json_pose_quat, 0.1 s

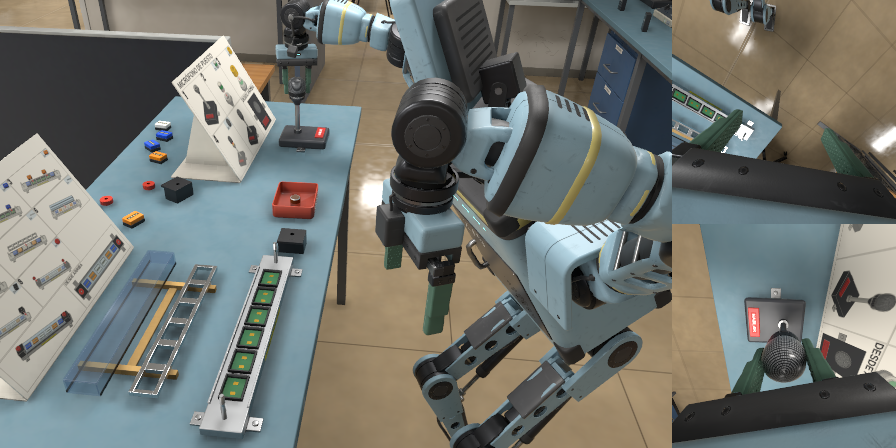R 325 -742 1024, 1 -1 -100, 99 -12 1, 50. L 440 345 1174, 0 0 -100, 0 100 0, 110. Base. Camera 679 819 1604, -25 -80 -55, -96 28 1
{"right": {"position": [0.325, -0.742, 1.024], "rotation": [0.008, 0.750, 0.662, -0.001], "gripper": 0.050}, "left": {"position": [0.440, 0.345, 1.174], "rotation": [0.000, -0.001, 1.000, 0.000], "gripper": 0.110}, "base": [0.000, 0.000, 0.000]}

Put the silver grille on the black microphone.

{"right": {"position": [0.326, -0.743, 1.022], "rotation": [0.009, 0.889, 0.458, 0.003], "gripper": 0.040}}
